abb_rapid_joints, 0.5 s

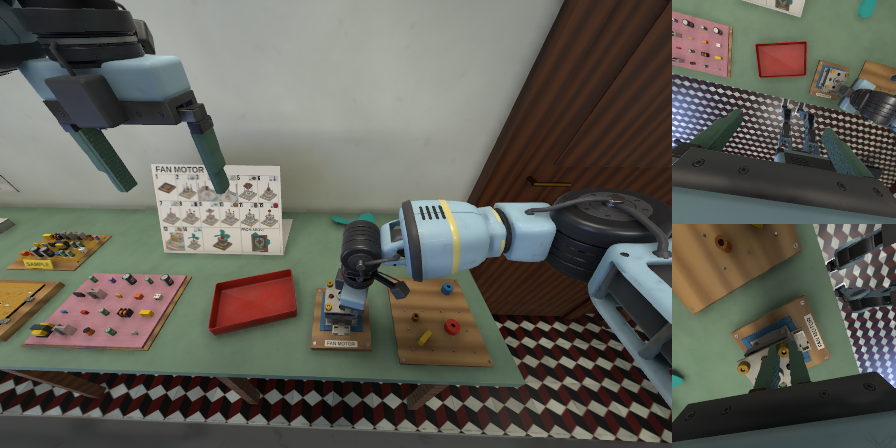R joints 105 17 -106 103 -95 75 10, 410 -34 109, 0 -1 -100, -97 23 0, 14. L joints 130 44 -74 108 118 -115 72, 377 212 463, 0 0 -100, 0 -100 0, 110. Torso joints 479. Base. Head 2 42. Camera 145 3 607, 74 3 -67, 3 -100 0
T_ROB_R: MoveAbsJ [105.0,17.4,-106.3,102.6,-95.0,74.6,9.6], vmax, fine, tool0;
T_ROB_R: g_MoveTo 13.9;
T_ROB_L: MoveAbsJ [129.8,44.4,-73.5,107.6,118.3,-114.5,72.2], vmax, fine, tool0;
T_ROB_L: g_MoveTo 110.0;
Set_torso [479.4];
Set_base [0.0,0.0,0.0];
Set_head [1.9,42.1];

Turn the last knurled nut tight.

T_ROB_R: MoveAbsJ [104.0,17.8,-104.9,102.6,-95.4,75.7,73.3], vmax, fine, tool0;
T_ROB_R: g_MoveTo 8.9;
Set_base [0.0,0.1,0.0];
